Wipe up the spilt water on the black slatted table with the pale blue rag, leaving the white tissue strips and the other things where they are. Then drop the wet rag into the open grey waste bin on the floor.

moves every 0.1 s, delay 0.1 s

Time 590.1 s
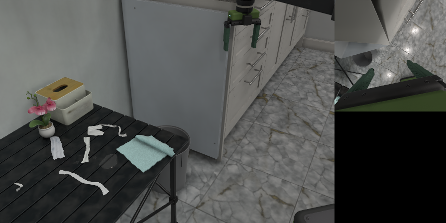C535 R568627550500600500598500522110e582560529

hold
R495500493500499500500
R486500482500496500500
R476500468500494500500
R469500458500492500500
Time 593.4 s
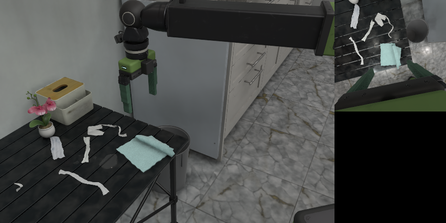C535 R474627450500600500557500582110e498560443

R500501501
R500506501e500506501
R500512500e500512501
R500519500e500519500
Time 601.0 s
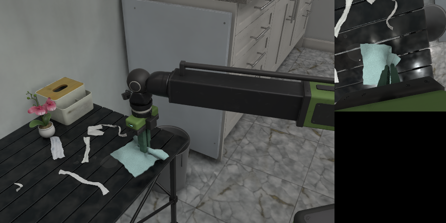C535 R474675450500600501557499582010e498608443

R496500498499500500540
R495500498499500500540
R493500497500500500540
R493500496500500500540
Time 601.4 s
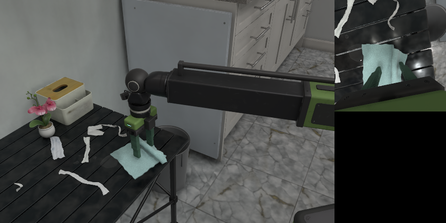C535 R473675450500600500557500582067e497608443

R493500496500500500535
R494500497
R495500498
hold
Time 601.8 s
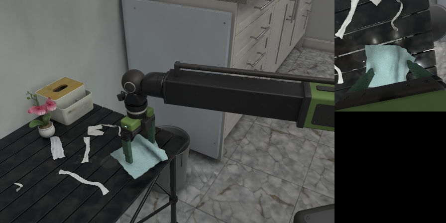C535 R470675448500600500557500582110e494608442

hold
R499500500
hold
hold
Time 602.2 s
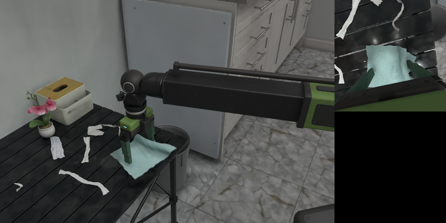C535 R470675448500600500557500582110e494608442

hold
hold
hold
hold
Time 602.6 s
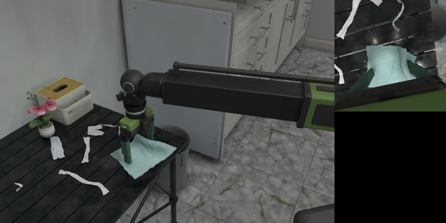C535 R470675448500600500557500582110e494608442

hold
hold
hold
R500501500
